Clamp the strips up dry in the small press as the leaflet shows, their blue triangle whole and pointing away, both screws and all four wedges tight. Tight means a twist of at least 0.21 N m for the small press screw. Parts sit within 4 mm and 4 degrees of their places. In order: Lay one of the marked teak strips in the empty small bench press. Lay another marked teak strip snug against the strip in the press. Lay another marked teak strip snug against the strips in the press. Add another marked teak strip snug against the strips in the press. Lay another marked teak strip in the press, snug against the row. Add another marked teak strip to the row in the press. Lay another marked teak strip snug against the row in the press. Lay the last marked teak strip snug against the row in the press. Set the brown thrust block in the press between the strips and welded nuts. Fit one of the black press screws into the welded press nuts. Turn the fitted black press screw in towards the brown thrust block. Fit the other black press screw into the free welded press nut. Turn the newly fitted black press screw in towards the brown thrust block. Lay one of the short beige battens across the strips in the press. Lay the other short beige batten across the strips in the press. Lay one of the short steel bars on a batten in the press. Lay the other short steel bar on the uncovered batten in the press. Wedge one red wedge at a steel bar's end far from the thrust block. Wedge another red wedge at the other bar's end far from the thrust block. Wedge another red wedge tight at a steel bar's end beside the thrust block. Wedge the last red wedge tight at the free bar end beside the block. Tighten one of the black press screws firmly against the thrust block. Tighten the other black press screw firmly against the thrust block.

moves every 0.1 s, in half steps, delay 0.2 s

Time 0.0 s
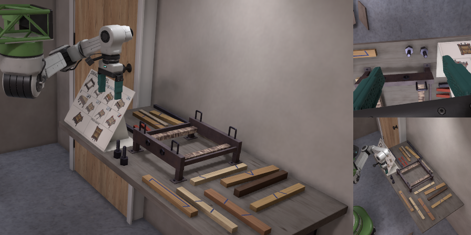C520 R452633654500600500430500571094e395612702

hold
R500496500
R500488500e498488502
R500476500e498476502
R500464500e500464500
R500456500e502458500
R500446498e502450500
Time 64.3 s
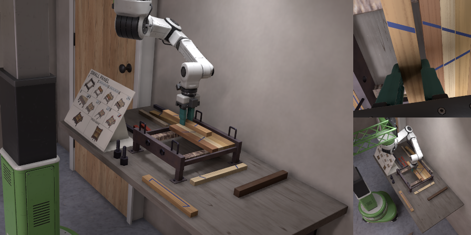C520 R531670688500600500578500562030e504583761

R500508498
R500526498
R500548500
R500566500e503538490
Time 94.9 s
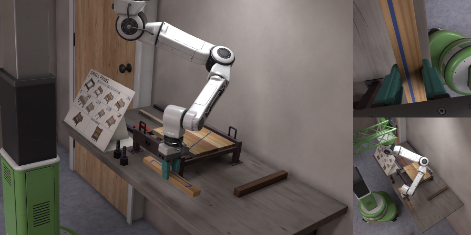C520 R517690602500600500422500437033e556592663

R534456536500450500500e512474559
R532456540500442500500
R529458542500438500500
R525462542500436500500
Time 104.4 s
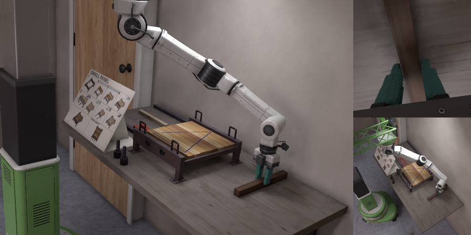C520 R611705636500600500563500422028e551609679

R500478500
R500454500
R500428500
R500416500e517452541
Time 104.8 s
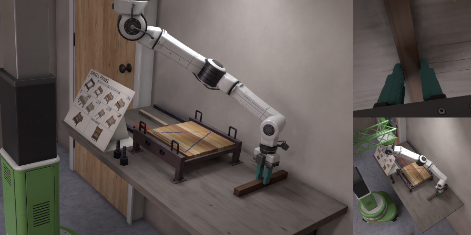C520 R610704636500600500563500422027e551608680

R500424500e516454533
R498444500
R498472500
R500488500
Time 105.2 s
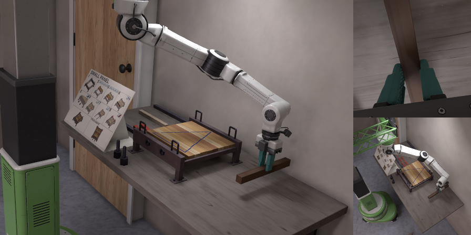C520 R610688636500600500563500422027e554598689

hold
hold
R482490505498522502500
R461482512496544504500
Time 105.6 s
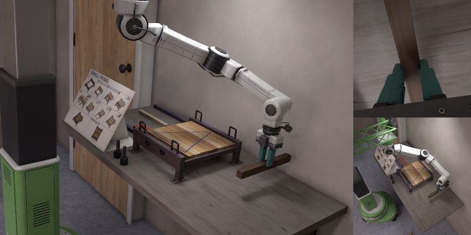C520 R610685636500600500563500423027e555598690

R436478522494556506500
R418478527494560508500e483490579
R402478532492564505500e476486589
R394478535492564505500e470488588
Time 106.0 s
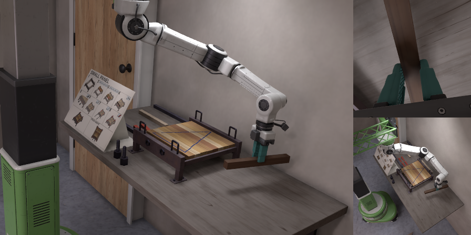C520 R599682640496600497531498405027e552596703

R387480539490564505500e462490590
R383480539490562505500e459490586
R377480538488560505500e455490583
R375482540488560503500e453490575
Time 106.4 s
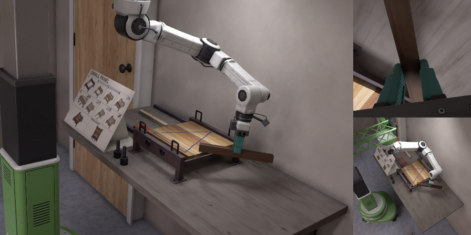C520 R576678648491599493485492401027e545594721

R377484542488558503500e449488573
R377484540488554503500e448486569
R377488540488550501500e446484565
R377490540490546501500
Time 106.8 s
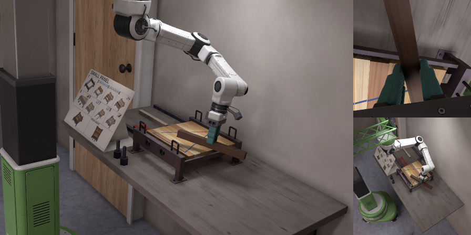C520 R550674656486598489447483417027e534591737

R377492542490540501500
R379496540492532501500
R385504539496518500500
R400512534
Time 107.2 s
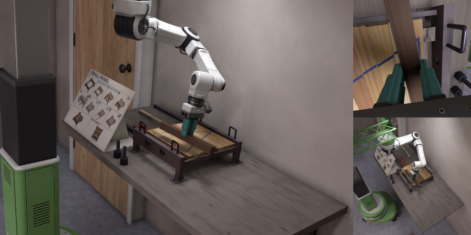C520 R525673665483598486425478437027e522589749

R428522524500502502500
R457528515
R482532507
R496532502
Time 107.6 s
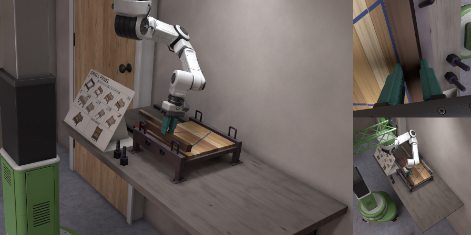C520 R510677670482597486423478440027e514589754

R500532500
R500530500500500500510
R500518500500500500505
hold
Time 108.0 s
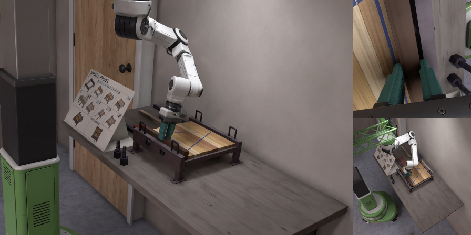C520 R508684670482597487423477440027e512594754

hold
hold
hold
hold
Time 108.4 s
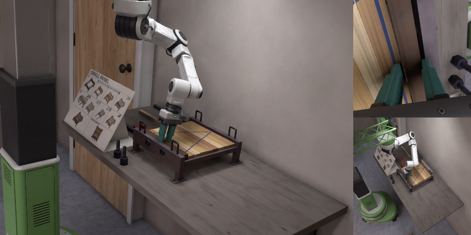C520 R509685670482597486423477440032e512594754

hold
R500482500
R500464500
R500456500
R500462500
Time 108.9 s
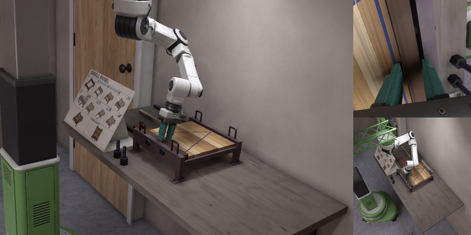C520 R509681670482597487423477440032e513592754

R500476500
R500490500
hold
hold
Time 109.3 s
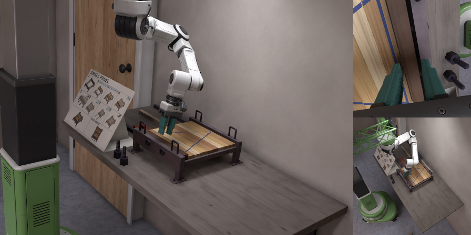C520 R509676670482597487423478440032e513589755

hold
B495501500
B487503500
B478505500
B469507500
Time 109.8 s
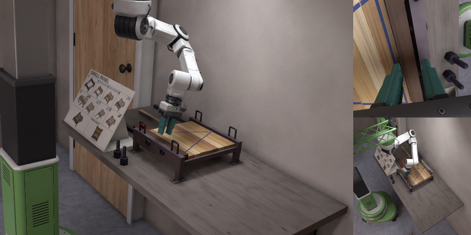C520 R506676669482597487423477440032e511589754

B460509500
B453510500
B447512500
B442513500
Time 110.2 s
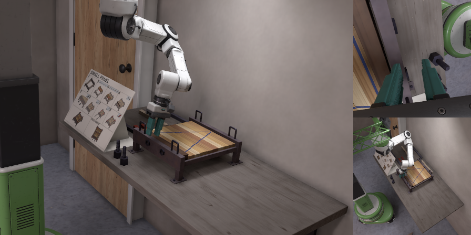C520 R493676663482597487423477440032e500589749

B438514500
B435514500
B433515500
B433515500
